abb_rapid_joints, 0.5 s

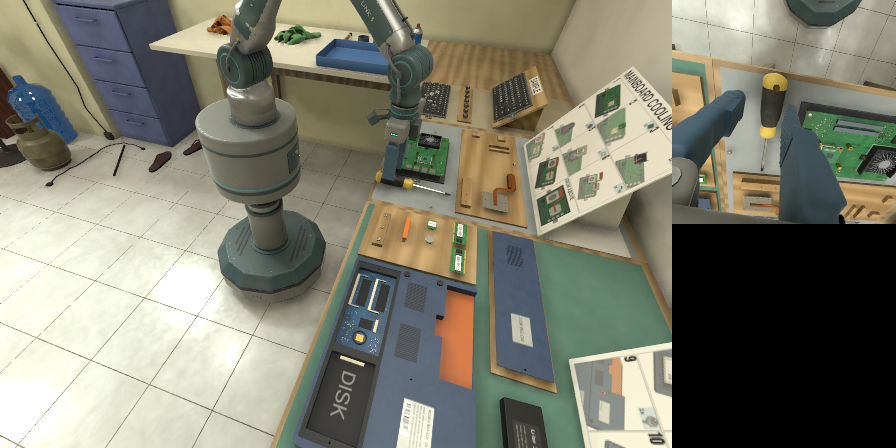R joints 28 30 104 3 46 -14, 512 -246 872, 3 3 -100, 28 96 3, 48. Torso joints 92. Base. Camera 449 -961 1360, -9 69 -72, 99 15 2
MoveAbsJ [28.0,29.7,103.7,2.9,45.9,-13.6], vmax, fine, tool0;
g_MoveTo 48.0;
Set_torso [91.6];
Set_base [0.0,0.0,0.0];

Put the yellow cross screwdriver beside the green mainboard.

MoveAbsJ [27.0,30.4,103.9,-0.1,45.4,-16.1], vmax, fine, tool0;
